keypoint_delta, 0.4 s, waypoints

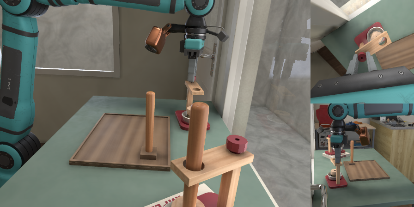R 126 158 709, 0 100 0, -30 0 -96, 23. Camera 299, 1 34 94, 100 -4 0

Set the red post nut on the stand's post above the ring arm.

R500501500515501485485501514
